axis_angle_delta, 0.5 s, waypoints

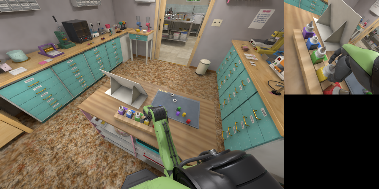R 451 -161 119, 0 0 -100, 100 -3 0, 20, tips 7 22 125, 23 70 126, 6 44 70, -10 41 62. Base. Head -17 46. Camera 127 -24 709, 66 -21 -72, -30 -95 0

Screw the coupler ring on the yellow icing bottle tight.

position: 0.0 0.0 0.0; rotation: -0.24 0.18 0.95 0.7; gripper: 0.0; thumb: 0.1 1.9 -0.1; index: 0.2 -2.0 -0.3; middle: 0.0 0.0 -0.1; ring: 0.0 0.0 0.0
base: 0.0 0.0 0.0
